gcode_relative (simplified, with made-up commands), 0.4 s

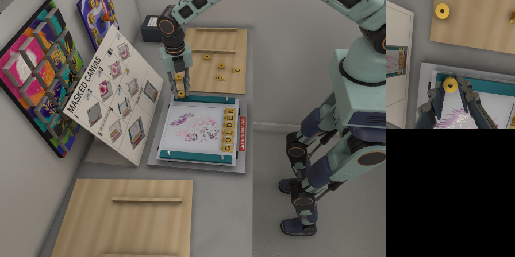R 614 5 81, -1 1 -100, -91 -40 1, 27. Base. Camera 429 731 799, 13 -61 -78, -99 -13 -6

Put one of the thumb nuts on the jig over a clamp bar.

G91 G1 X0.4 Y0.3 Z-0.1 A-0.4 B-0.3 C-47.4 S19.6
